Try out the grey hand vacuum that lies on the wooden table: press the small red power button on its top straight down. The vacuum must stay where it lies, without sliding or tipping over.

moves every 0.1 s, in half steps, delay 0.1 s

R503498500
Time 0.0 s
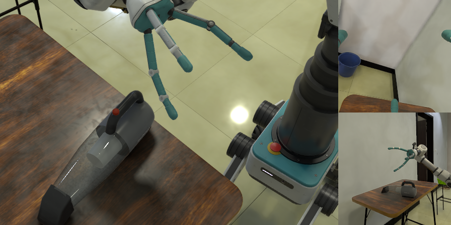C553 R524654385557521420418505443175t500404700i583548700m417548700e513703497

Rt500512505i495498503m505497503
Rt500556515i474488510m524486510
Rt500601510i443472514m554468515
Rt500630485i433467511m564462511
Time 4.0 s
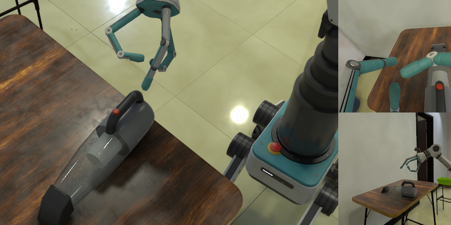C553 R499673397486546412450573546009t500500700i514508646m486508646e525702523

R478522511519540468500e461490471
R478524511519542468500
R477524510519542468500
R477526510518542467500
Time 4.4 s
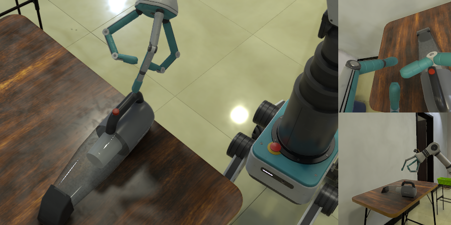C553 R495677399478556420471575560009t500500700i514508646m486508646e519700518

R477524510516540468500
R477526510518540467500e455478466
R480526507519540468500e441456481
R479528506519540468500e432434499
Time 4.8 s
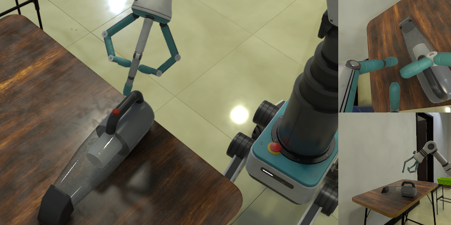C553 R491682401473567431498571570009t500500700i514508646m486508646e512698513

R479528506519540468500e427418509
R480528507519540468500e430414513
R480528507517538470500e439418508
R484526505515534474500e449428505
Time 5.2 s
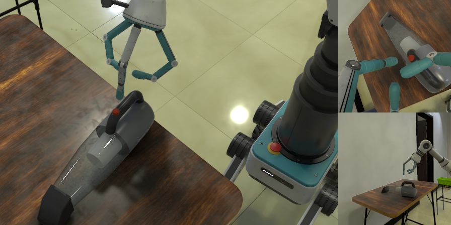C553 R487687403472578444525562574009t500500700i514508646m486508646e502687512

R486522505512528479500e464444502
R492514503508522484500e474458505
R497508502506514488500e484472505
hold
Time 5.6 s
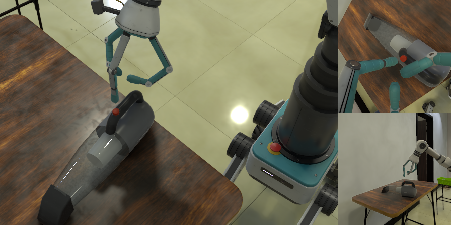C553 R485692405474586455546552572009t500500700i514508646m486508646e494677512

hold
hold
R503498500
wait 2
R502502499
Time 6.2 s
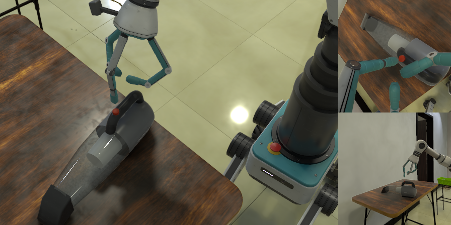C553 R484693405475587457549550572009t500500700i514508646m486508646e493675512

R502510499
R502520499
R503528500
R503530500
